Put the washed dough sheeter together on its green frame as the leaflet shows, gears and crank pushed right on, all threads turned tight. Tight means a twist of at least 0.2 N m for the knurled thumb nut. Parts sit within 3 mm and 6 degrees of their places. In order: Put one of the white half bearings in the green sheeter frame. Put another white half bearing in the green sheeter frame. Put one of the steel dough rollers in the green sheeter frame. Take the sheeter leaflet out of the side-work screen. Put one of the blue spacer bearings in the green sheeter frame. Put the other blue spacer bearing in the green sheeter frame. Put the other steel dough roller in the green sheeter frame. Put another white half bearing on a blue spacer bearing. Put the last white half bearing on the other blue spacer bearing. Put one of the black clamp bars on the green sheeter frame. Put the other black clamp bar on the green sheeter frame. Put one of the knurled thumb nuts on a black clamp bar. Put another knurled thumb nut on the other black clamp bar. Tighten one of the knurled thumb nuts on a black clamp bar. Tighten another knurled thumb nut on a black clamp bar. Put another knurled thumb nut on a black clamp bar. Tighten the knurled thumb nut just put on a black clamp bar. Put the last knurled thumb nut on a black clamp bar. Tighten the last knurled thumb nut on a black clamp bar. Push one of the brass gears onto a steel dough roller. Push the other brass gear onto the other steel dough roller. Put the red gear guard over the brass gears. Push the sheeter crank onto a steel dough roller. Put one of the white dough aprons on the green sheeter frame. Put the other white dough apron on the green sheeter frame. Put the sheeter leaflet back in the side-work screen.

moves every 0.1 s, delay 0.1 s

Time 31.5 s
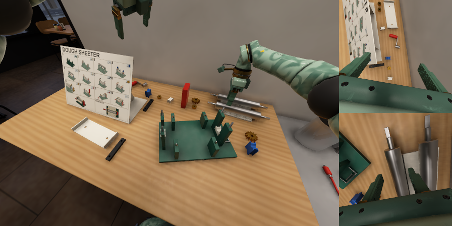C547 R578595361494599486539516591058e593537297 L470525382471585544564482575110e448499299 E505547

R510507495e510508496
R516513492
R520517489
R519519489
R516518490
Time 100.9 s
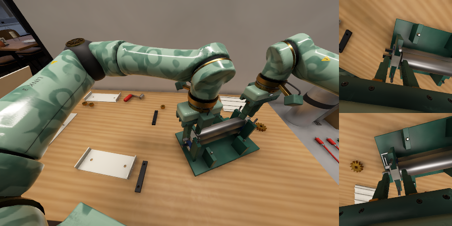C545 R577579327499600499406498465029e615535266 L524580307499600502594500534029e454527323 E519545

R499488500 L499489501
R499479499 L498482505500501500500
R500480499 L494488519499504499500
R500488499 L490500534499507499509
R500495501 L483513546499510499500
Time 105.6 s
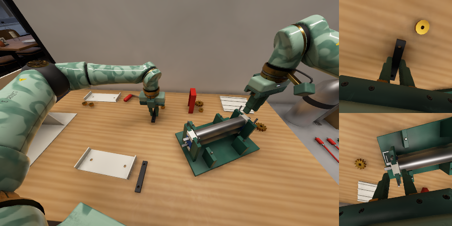C545 R577571327499600499406498465029e615531266 L485604354500600500600500494017e422538321 E519545

L515460480500495500500
L523462471499493500500
L529462463499492500500
L532463459500490500500
L533464458500490500500
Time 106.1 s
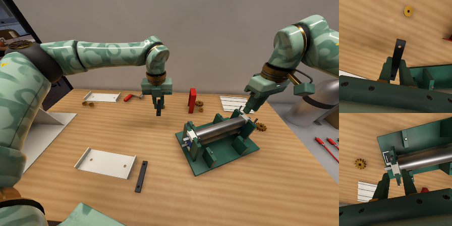C545 R577571327499600499406498465029e614530266 L494583343500600500600500504017e426527320 E519545

L534468457499490500500
L535475457499489500500
L535486457500489500500
L534494457500490499500
L531499461500491499500e534506502
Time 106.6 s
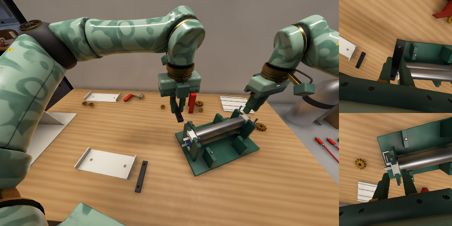C545 R577571327499600499406498465029e614530266 L513568321499600501597500524017e441519322 E519545

L526501468500492499500
L516504480499495499500
L507506491
hold
L500501499500500500500
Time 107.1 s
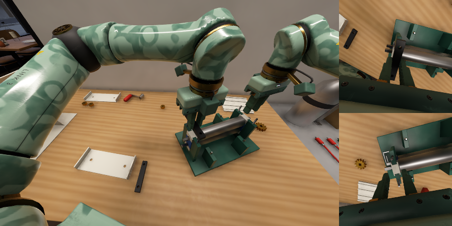C545 R577571327499600499406498465029e614530266 L524569307501600500594499535017e453521322 E519545

hold
hold
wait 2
L499500500
hold
hold
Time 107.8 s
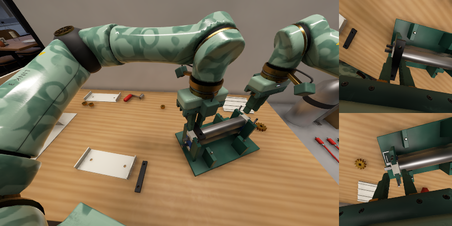C545 R577571327499600499406498465029e614530266 L524570307501600500594499535017e454522322 E519545

L499499499
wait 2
L500501500
L500503500501500500500
L500504500
L500504500
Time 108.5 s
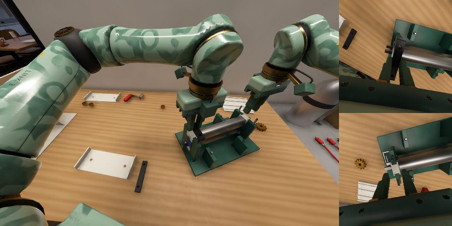C545 R577571327499600499406498465029e614530266 L524571307501600501594499534017e453522322 E519545

L500505500
L499505499
L499505499
L500506499
L500508500
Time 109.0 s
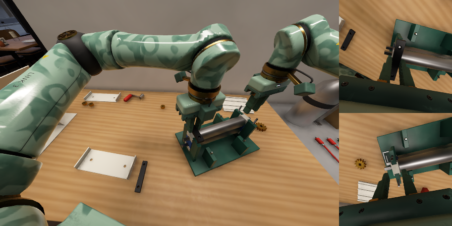C545 R577571327499600499406498465029e614530266 L524574307501600501594499535017e453524323 E519545

L500510500
L500510499
L499509499
L499507499
L500504500
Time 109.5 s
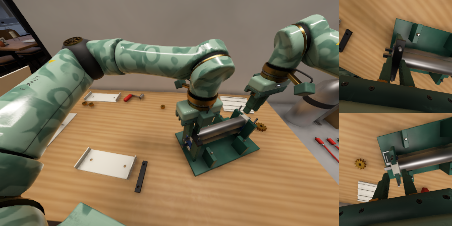C545 R577571327499600499406498465029e614530266 L524579307501600501594499534017e453527323 E519545

hold
hold
hold
R500485500 L500501500500500501511
R500473500
R499478499 L500501500501500500500
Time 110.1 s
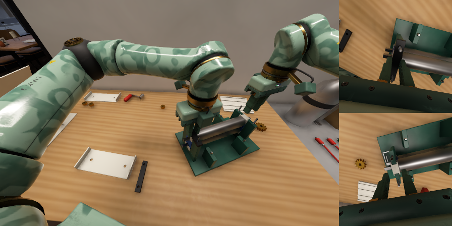C545 R577569327499600499406498465029e614529266 L524579307500600501594500534019e454527323 E519545

R499492499 L500498499
L500489499
L500477500
L500464499
L500457499
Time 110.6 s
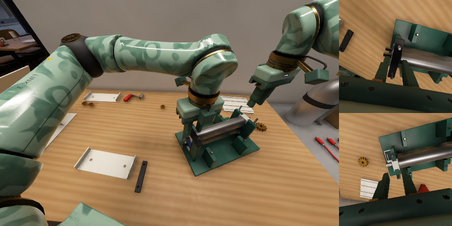C545 R577564327499600499406498465029e613526266 L524575307500600502594500534028e454524323 E519545

L500470499
hold
hold
hold
hold
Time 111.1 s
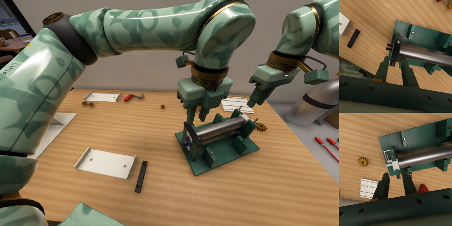C545 R577564327499600499406498465029e613526266 L524564307500600502594500534028e454516321 E519545

B500502507
B500505521
R498499500 L498499500 B501509536
B501512549
B501515559
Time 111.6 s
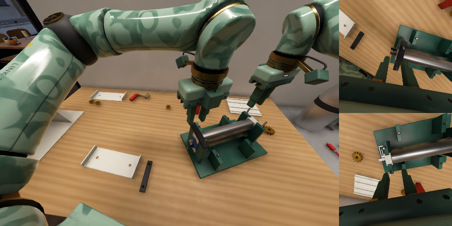C545 R577564327498600499406498465029e613526267 L524564307500600502594500534028e453516321 E519545

B501517567
B500518572
B500518575
B501518573
B501517567
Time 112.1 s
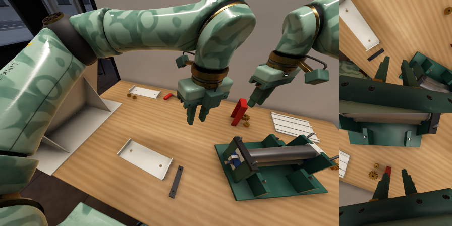C545 R577564327499600499406498465029e613526266 L524563307500600502594500534028e454516320 E519545

B501515559
B501512549
B500509535
B500505520
hold
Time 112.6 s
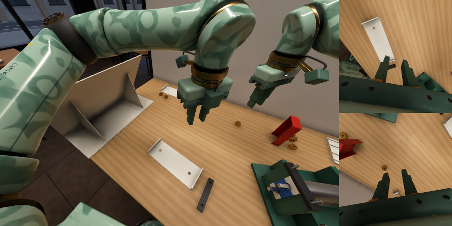C545 R577564327499600499406499465029e614525266 L524563307500600501594499534028e454516320 E519545

hold
hold
hold
hold
hold
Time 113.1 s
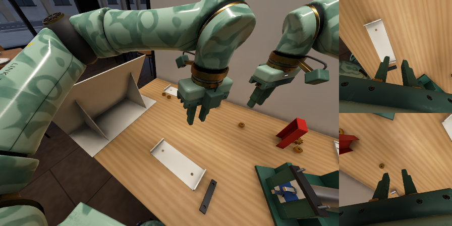C545 R577564327499600499406498465029e613526266 L524563307500600502594500534028e454516321 E519545

E498500
E485500
E459499
E426499
E393498
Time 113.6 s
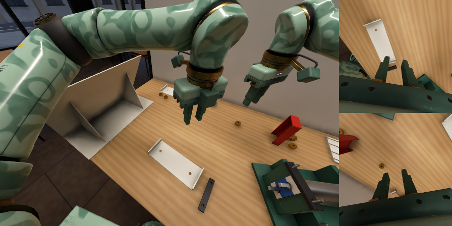C545 R571564331499600499408498460029e611526272 L520563308500600502592500540028e449516318 E515545

E369498
E356498
E357498
E371498
E398499
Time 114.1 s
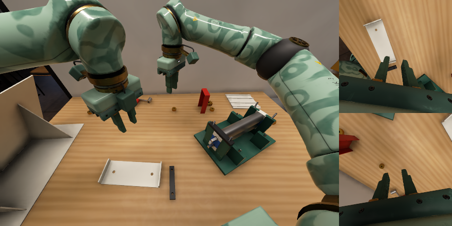C544 R497564350500600498452498412029e564526328 L470564300499600501548500587028e408517265 E478544

E433499
hold
hold
hold
hold
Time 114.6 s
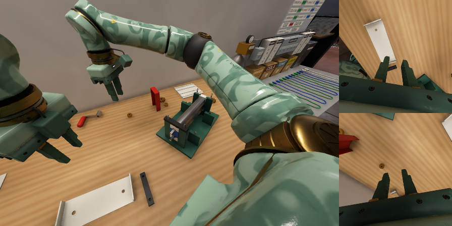C544 R455564339500600498487498401029e525526343 L447564283498600501514500599028e402517227 E456544

hold
hold
R504503493499493500509 L491499500
R508508484497484499500 L479499501
R513515472494471499500 L463500503500500499500
R518521462492460499500 L452500505
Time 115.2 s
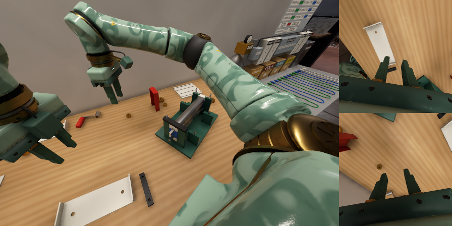C544 R456566336501600497499497400038e526527343 L443564283499600501513500599028e401517224 E456544

R521524455490453500500 L456499504500500499500
R523525452488450501500 L469499502
R524525451487449502500 L484499501
R524525452487450504500
R524525451486450506500
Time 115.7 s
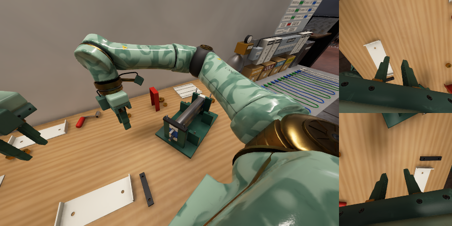C544 R465577316507599485566484427038e530535346 L425564284501600500513500599028e397517218 E456544

R524525451485451507500
R523525451484451509500
R522524454484454510500
R519521461486462509500
R515518470489473507500
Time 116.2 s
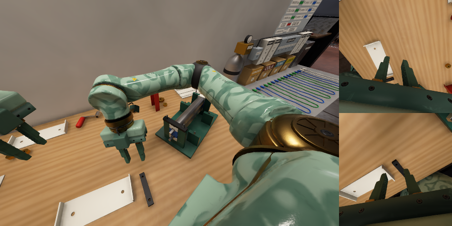C544 R479592289516594469597490520038e530547346 L424564284500600500513500599028e397517218 E456544

R510515481494485504500
R505511490497494502500
R502506496
hold
hold
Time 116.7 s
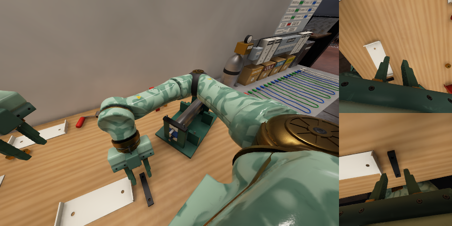C544 R484599280519591464589500546038e530553345 L424564284500600500513500599028e397517218 E456544

hold
hold
hold
R499500499
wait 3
R502506497
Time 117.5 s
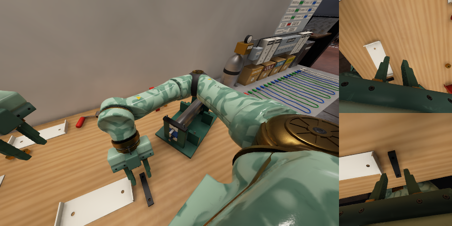C544 R483599280519591463589500545038e530553345 L424564284500600500513500599028e397517218 E456544

R504513495
R505518493
R505519492
R504516493
R503511495
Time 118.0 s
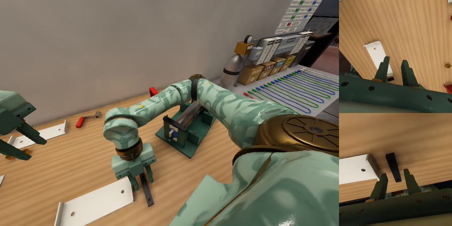C544 R485606277519591463589500545038e530557344 L424564284500600500513500599028e397517218 E456544

R502506497
hold
hold
R500499500500500501475
hold
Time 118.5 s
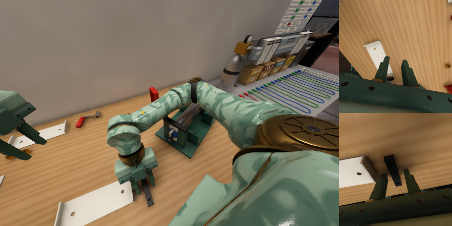C544 R486609276519591463589500545038e530559344 L424564284500600500513500599028e397517218 E456544

hold
hold
hold
R500499499500500500495
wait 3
R500492500
R500483500
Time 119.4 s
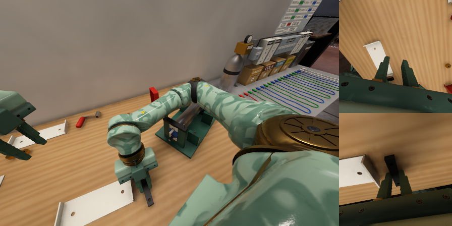C544 R486609276518591463589501545017e530559344 L424564284500600500513500599028e397517218 E456544

R501470501
R503460503
R508456511500498499500
R514457522500496499500
R522458534500495500500
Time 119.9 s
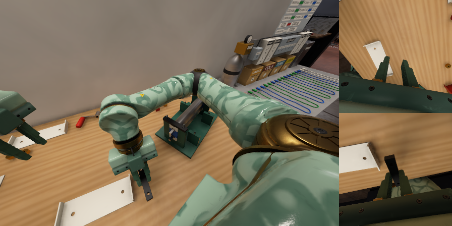C544 R487593278518592464589501546017e531550346 L424564284500600500513500599028e398517218 E456544

R529459543500494500500
R533460548501493499500
R534462550501492499500
R534469550500492499500
R535478551500492499500
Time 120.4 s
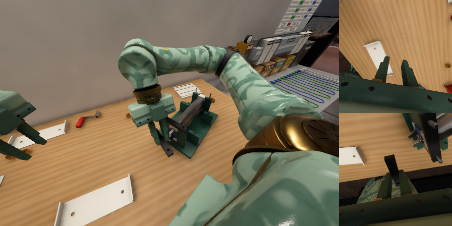C544 R501572300521592467583501556017e554534349 L424564284500600500513500599028e397517218 E456544

R535489551501492499500
R535496551501492499500
R535499551501492499500
R535499551501492499500
R536500551500492499500
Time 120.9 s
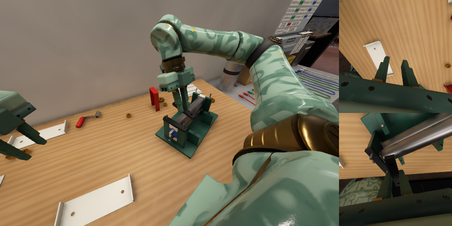C544 R519566327525592469574502567017e576528344 L424564284500600500513500599028e397517218 E456544

R536500551500492499500
R535500551501492498500
R535500550501492498500
R532500546501492498500
R527501538500494499500
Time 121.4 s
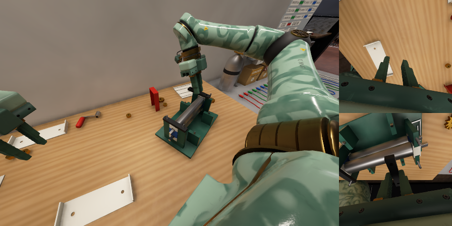C544 R536566354530592473565502576017e585523339 L424564284500600500513500599028e397517218 E456544

R517503524500496499500
R509506511
hold
R501502501
hold
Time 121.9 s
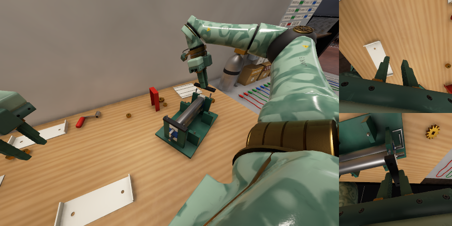C544 R544568365532591474560501580017e586522338 L424564284500600500513500599028e397517218 E456544

hold
R501501499
R501503498
R500504497501499500500
R499505497501499501500
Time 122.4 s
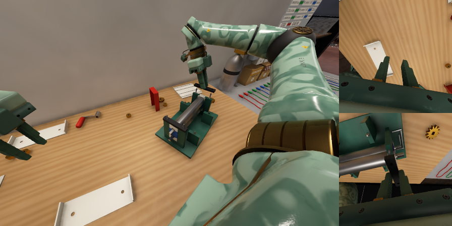C544 R544569365532591475560501580017e586523339 L424564284500600500513500599028e397517218 E456544

R500505498
R501505499
R500505499
R500505499
R500506499
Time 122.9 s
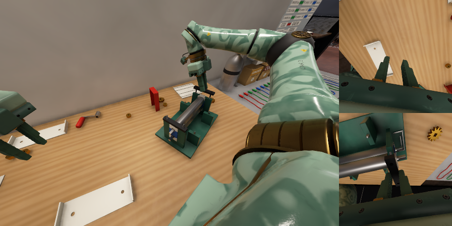C544 R543572365532592476559501580017e587525339 L424564284500600500513500599028e397517218 E456544

R500508499
R500509500
R500510500
R500509499
R500507499
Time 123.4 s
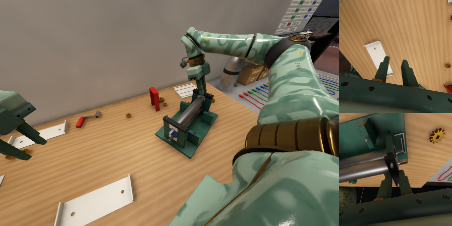C544 R543576365532592476560501580017e587527339 L424564284500600500513500599028e397517218 E456544

hold
hold
hold
R501501499500500500511
hold
hold
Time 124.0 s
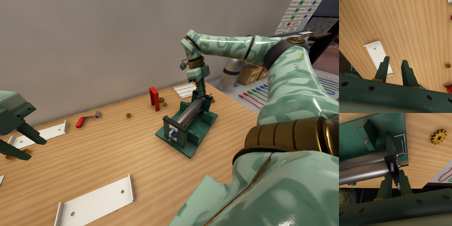C544 R543578365532592476560501580025e587528339 L424564284500600500513500599028e397517218 E456544

R500500500
hold
hold
R500495500
R500487499
R495478499500498501500
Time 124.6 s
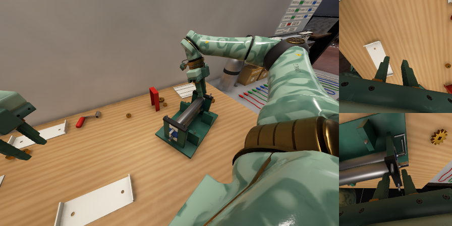C544 R543578365532592476559501580028e587528339 L424564284500600500513500599028e397517218 E456544

R486470499499495503500
R471472499498489505500
R452483498498481509500
R439494497498476511516
R433499497498474512500
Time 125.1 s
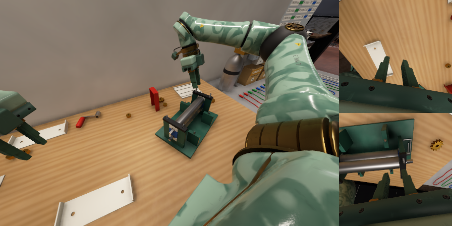C544 R531566364528594479545507589028e579521341 L424564284500600500513500599028e397517218 E456544

R430501496499472512500
R430501496499471512500
R430501496500471512500
R430501497501472512500
R429503497502471511500
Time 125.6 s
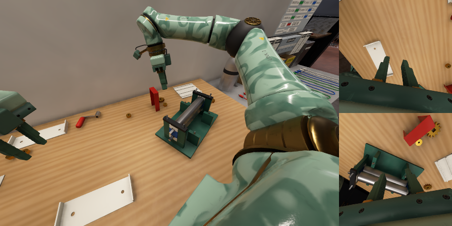C544 R495566362518598488494514599044e554518346 L424564284500600500513500599028e398516218 E456544

R429508497503471510500
R431519497503471509500
R434532497504472509500
R445541498504476507500
R462545498503483505500
